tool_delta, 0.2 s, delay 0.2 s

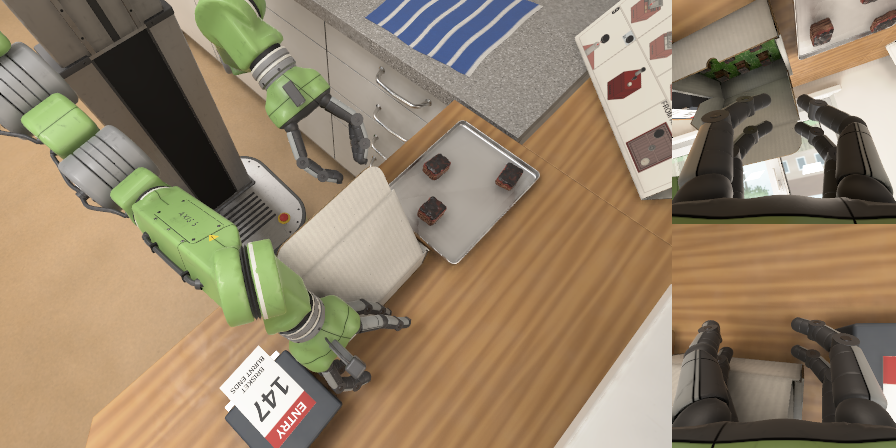R 15 598 56, 47 85 -22, -63 15 -76, 80, tips 18 -80 145, 18 16 147, -18 16 147, -18 -74 146. L -4 479 316, 59 55 -60, 80 -30 52, 28, tips 18 22 147, 18 -22 147, -18 -21 147, -18 22 147. Base. Camera 652, -4 91 42, 100 4 0

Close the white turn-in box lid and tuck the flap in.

R500500500500500500501t500501500i500500500m500500500r500500500 L461475473499499567501t500500500i500499500m500500500r500500500
